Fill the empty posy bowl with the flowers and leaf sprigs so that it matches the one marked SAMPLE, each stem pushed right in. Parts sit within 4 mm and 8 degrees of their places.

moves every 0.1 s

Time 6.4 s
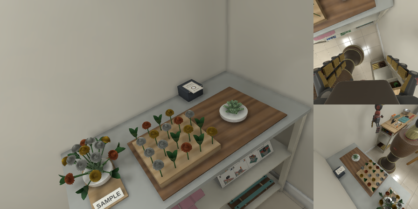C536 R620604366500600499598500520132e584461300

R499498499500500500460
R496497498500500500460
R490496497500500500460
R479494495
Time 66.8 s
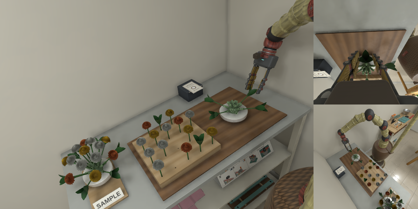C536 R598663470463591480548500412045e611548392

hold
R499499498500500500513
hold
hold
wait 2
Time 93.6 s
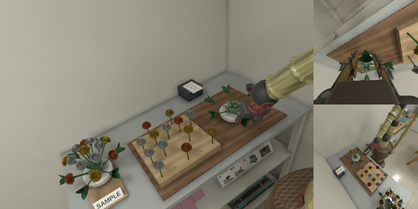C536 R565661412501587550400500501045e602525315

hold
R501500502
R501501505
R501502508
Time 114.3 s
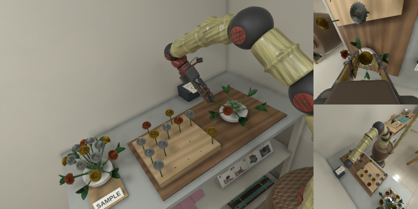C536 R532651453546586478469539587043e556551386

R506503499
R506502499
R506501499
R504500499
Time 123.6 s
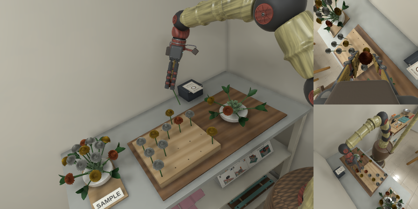C536 R494623455467592479519528594043e568539378

R544504528493514487500
R544505528493514487500
R545506528494514486500
R546506528495515486500
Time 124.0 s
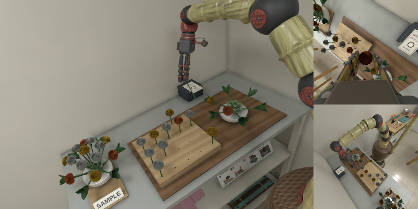C536 R510625465477594475540532586043e570545388

R546508527496515486500
R547510527496514487500
R547515526496514487500
R546520525497513487500
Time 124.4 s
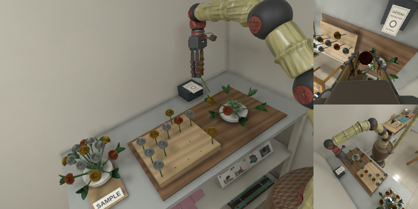C536 R531629477491595472565527571043e573552397

R540527520498511489500
R533531515499508492500
R526534509500505495500
R520533504500502497500
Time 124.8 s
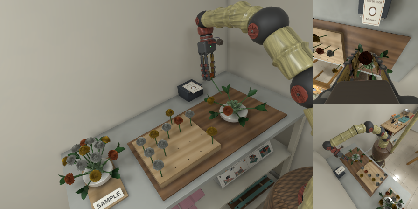C536 R545642484499595469576521562043e576559404

R513523498500501498500
R509513494
R505504494
hold
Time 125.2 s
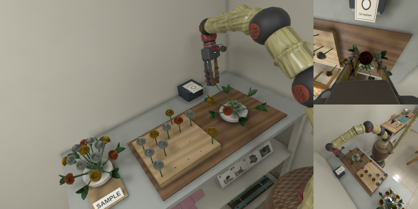C536 R549649483500595469577520561043e577559404

hold
hold
hold
R501498499
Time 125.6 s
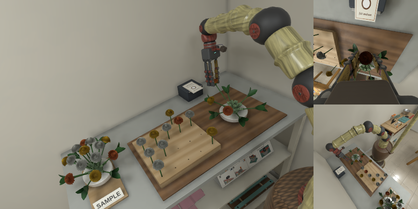C536 R549649483500595469577520561043e577559404

hold
hold
R502501498
R504503496
R505505494
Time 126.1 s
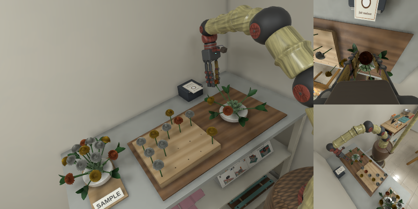C536 R549651482500595469577520561043e577559404

R505504493
R505504494
R504503495
R503501496
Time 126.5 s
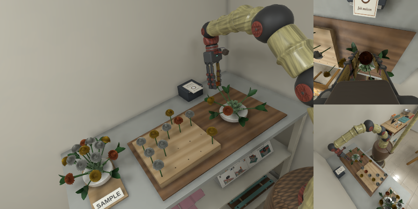C536 R551653480500595469577520561043e578557403

hold
hold
hold
R502500497
R504502495
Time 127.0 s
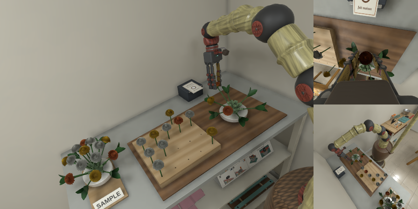C536 R551653480500595469577520561043e578557402

R505505493
R506506492
R505505492
R504502495
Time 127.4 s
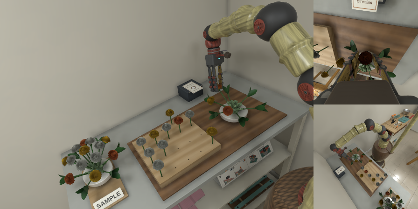C536 R552656477500595469577520561043e579555401

R502500497
R502499498
hold
hold
R502499498500500500512
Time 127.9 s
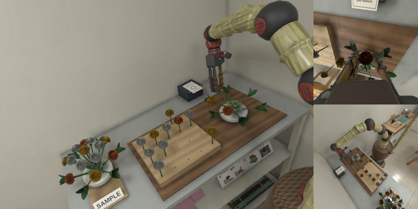C536 R553656476500595470577520561043e579555400

hold
hold
hold
hold
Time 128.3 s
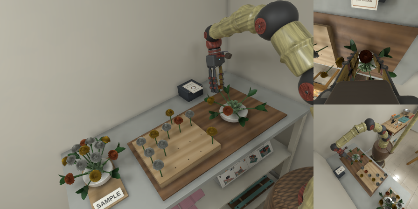C536 R553656476500595469577520561053e579555400

hold
hold
hold
R501495500
R501490502
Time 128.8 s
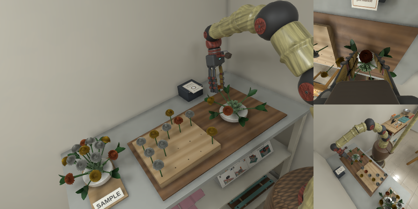C536 R553655476500595469577520561055e579555400

R500481504
R498472505
R491466501502501501500
R482465493505502502500
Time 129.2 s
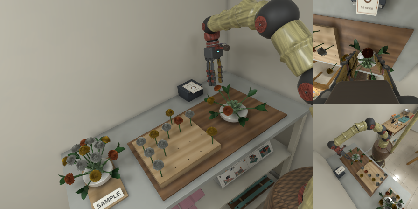C536 R550645478499596471577519561055e579553399

R471469484509503502500
R461476476513504503500
R455486473515505505500
R452495472516505506500
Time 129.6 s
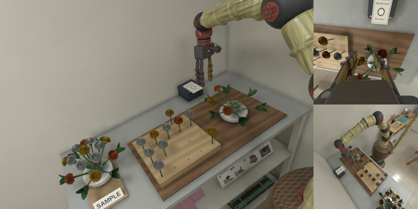C536 R533637469494599490580511559055e576540383

R451502472517505506500
R451506471517506506500
R451508471516506507500
R451509472516505507500
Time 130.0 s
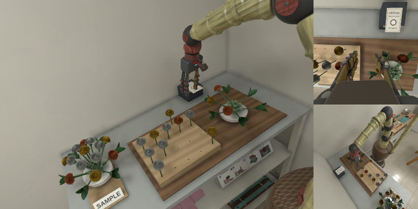C536 R514639459488599512584504555055e573532366

R451509472516505507500
R452509472515505508500
R456509474512504507500
R462510477508502505500
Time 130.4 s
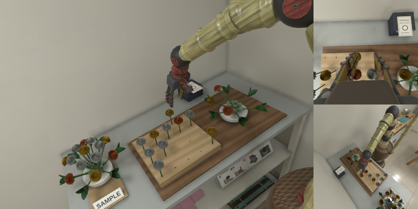C536 R492644448481592534587500549055e569530355

R470508482505501503500
R481506488
R490503493
hold
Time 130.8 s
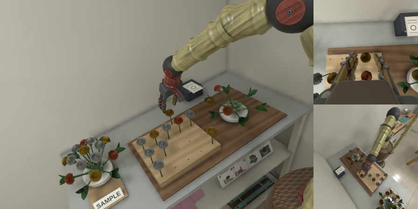C536 R484647444480591537588499548055e565531354

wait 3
R501498499
hold
hold
R501504500
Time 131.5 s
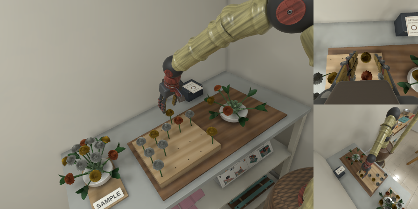C536 R484647444480591537588500548055e565531354

R501511500
R501521500
R501525500
R501523500
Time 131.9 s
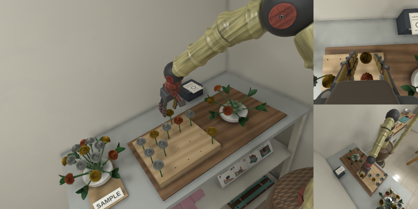C536 R484655444480591537588500548055e562534357

R501514500
hold
R502500498
hold
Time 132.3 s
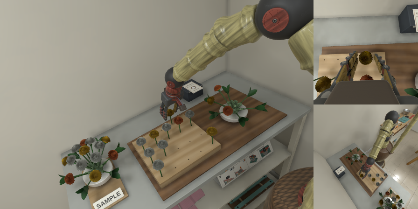C536 R484659444480591537588500548055e561535358

R501499499500500500479
hold
hold
hold
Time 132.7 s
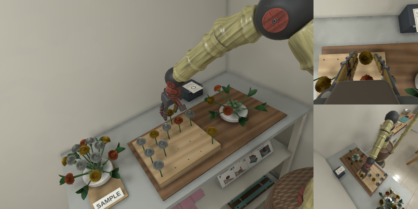C536 R484659444480591537588500548055e561535358

hold
hold
hold
hold
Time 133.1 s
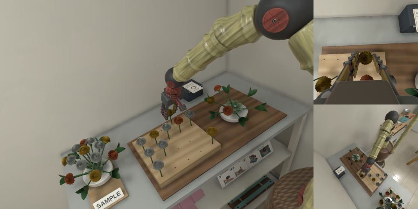C536 R484659444480591537588500548044e561535358

hold
hold
R501497499
R501492499
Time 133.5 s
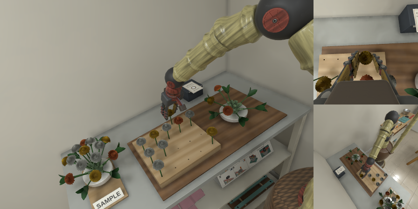C536 R484659444480591537588500548044e561535358

R501486499
R502475499
R503465500
R506456501
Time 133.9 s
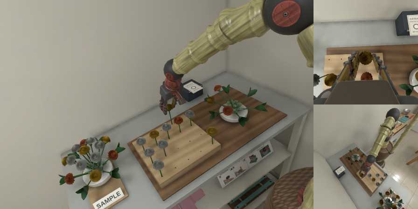C536 R484648444480590537588500548044e564532355

R511454503499501500500
R520456507497502501500
R529462512495504502500
R539470518492506503500
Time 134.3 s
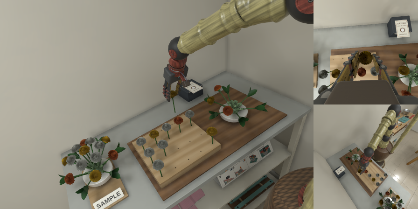C536 R491634447479591535589503546044e572527351

R546477522489508504500
R550484525487510504500
R552489526486511504500
R552493526486511504500
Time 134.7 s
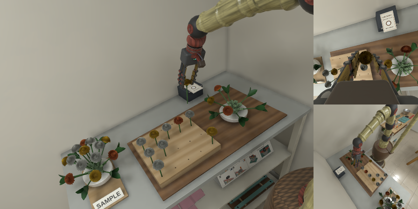C536 R514626457476595519594518530044e579526355

R553496525486511503500
R554497524486511502500
R554498524486511502500
R553498524485512502500
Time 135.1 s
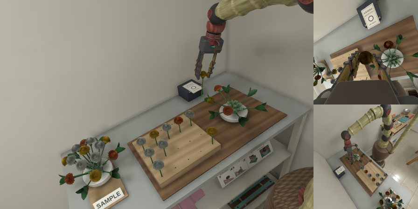C536 R536625467473596504596527511044e584529365

R554499524485512501500
R554500524485511500500
R554501523485511500500
R554504522485511499500
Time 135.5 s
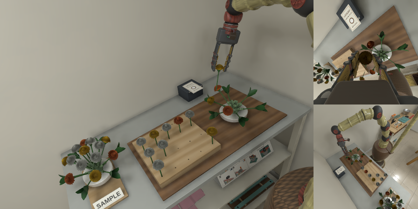C536 R558626477470595487595528489044e591536380

R554508521485511499500
R552513520486511498500
R548520518487510498500
R539528514489508498500
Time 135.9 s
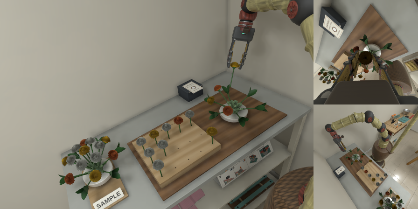C536 R578632484469591473593523470044e599548396

R530535509492505499500
R518536501495503499500
R508532495498502499500
R500522490
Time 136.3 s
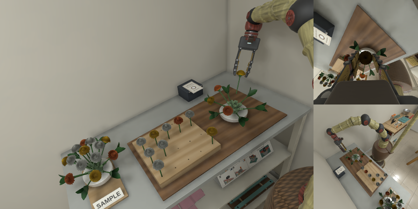C536 R585647485468589468591520464044e604556404

R497512490
R497504493
hold
hold
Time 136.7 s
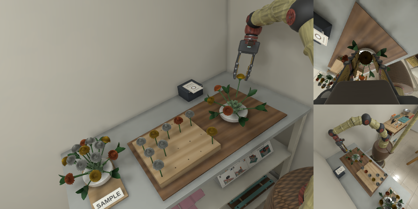C536 R584649483468589469591520465044e603555403

hold
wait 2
R499498499
R498498498
hold
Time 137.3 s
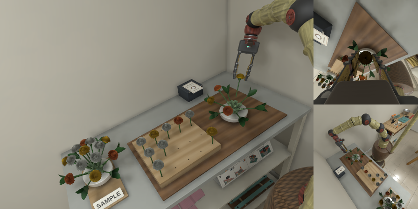C536 R584649483468589469591520465044e603555403

hold
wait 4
R500501497
R499503496
R498504495
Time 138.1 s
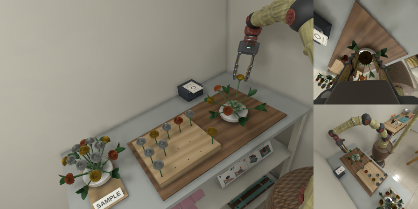C536 R584650482468589469591520464044e603555403

R498503494
R498503493
R497503494
R497503495
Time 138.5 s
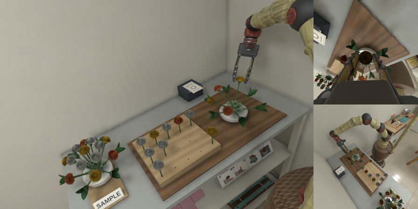C536 R583651480468589469591520465044e603554401

R498503495
hold
hold
hold
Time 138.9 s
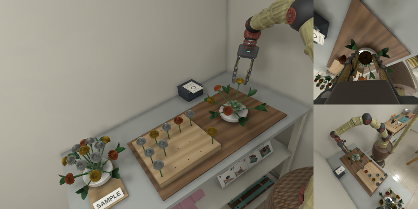C536 R582653479468589469591520464044e602554401

hold
R499500497
R497502494
R496505492
R496505492
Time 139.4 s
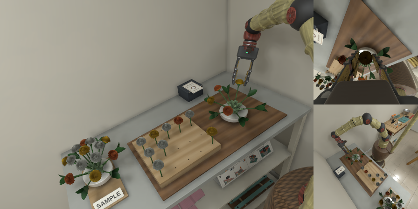C536 R581654478468589469591520464044e602553400

R496505492
R497503494
hold
hold
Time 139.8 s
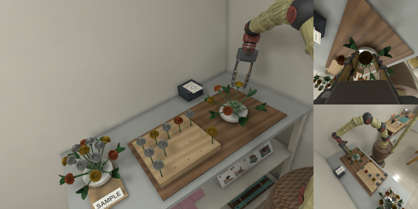C536 R580656476468590469591520464044e601552399

R500500498500500500511
hold
hold
hold
hold
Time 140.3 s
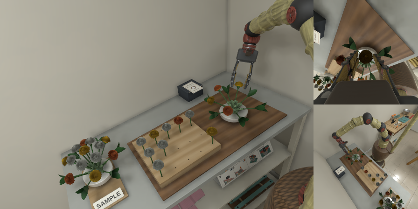C536 R580656476468589469591520464052e601552399

hold
R501495500
R502491501
R504483503
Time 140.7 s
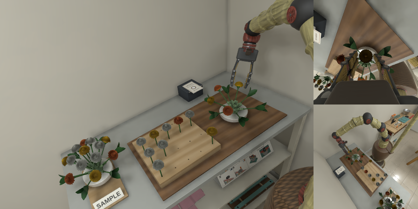C536 R580655476468590469591520465055e602552399

R505475505
R501469503500501499500
R492468496501501498500
R479470487503502496500
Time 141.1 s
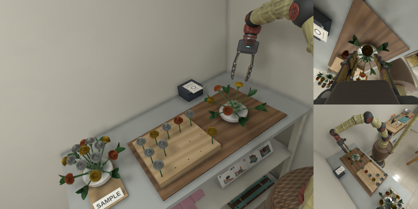C536 R580644477469590470591519464055e601549397

R467474478505504493500
R459481473507506490500
R454489471508507488500
R453496471509508487500
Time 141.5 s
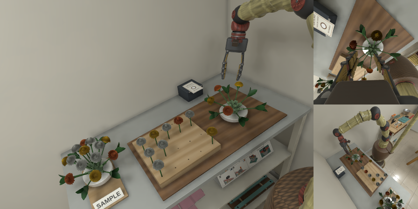C536 R564637468480596480590510458055e592537382

R454501472510508488500
R455503472511508489500
R455503471511508489500
R455504470511509489500
